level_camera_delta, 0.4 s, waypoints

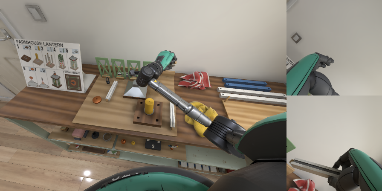R 139 341 490, 65 63 42, 16 -66 73, 5, tips 14 33 124, 15 62 125, 7 45 63, -10 43 56, -22 42 51. L -400 -21 286, 89 -2 46, 46 8 -88, 96, tips 15 12 123, 21 -106 124, 4 -106 125, -13 -107 122, -28 -104 102. Base. Head -15 49. Camera 578, 1 77 64, 100 -1 0

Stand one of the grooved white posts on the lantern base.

R489466495465464476495t504529488i505473488m500500500r500500500l501499501 L500500500
